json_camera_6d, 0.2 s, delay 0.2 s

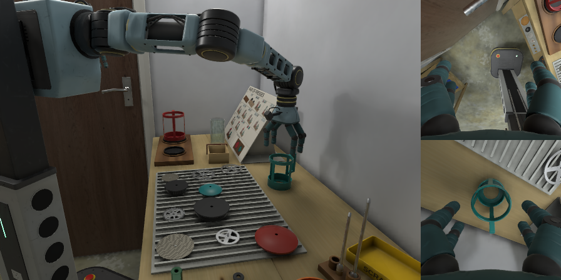R 237 18 873, 1 95 32, -60 -25 76, 90, tips 18 -53 131, 19 53 131, -19 53 131, -19 -53 131. L -520 -329 1164, 1 95 31, 91 12 -40, 112, tips 19 66 131, 19 -66 131, -19 -66 131, -19 66 131. Base. Camera 1201, -1 -95 -32
{"right": {"position": [0.237, 0.018, 0.873], "rotation": [-0.802, 0.196, -0.565, -0.598, -0.250, 0.762], "gripper": 0.090, "thumb": [0.018, -0.053, 0.131], "index": [0.019, 0.053, 0.131], "middle": [-0.019, 0.053, 0.131], "ring": [-0.019, -0.053, 0.131]}, "left": {"position": [-0.520, -0.329, 1.164], "rotation": [0.415, -0.289, 0.863, 0.910, 0.125, -0.396], "gripper": 0.112, "thumb": [0.019, 0.066, 0.131], "index": [0.019, -0.066, 0.131], "middle": [-0.019, -0.066, 0.131], "ring": [-0.019, 0.066, 0.131]}, "base": [0.000, 0.000, 0.000]}

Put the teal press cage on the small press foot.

{"right": {"position": [0.236, 0.043, 0.881], "rotation": [-0.786, 0.204, -0.584, -0.618, -0.238, 0.749], "gripper": 0.090, "thumb": [0.018, -0.053, 0.131], "index": [0.019, 0.053, 0.131], "middle": [-0.019, 0.053, 0.131], "ring": [-0.019, -0.053, 0.131]}, "left": {"position": [-0.520, -0.329, 1.164], "rotation": [0.415, -0.288, 0.863, 0.910, 0.123, -0.396], "gripper": 0.112, "thumb": [0.019, 0.066, 0.131], "index": [0.019, -0.066, 0.131], "middle": [-0.019, -0.066, 0.131], "ring": [-0.019, 0.066, 0.131]}, "base": [0.000, 0.000, 0.000]}
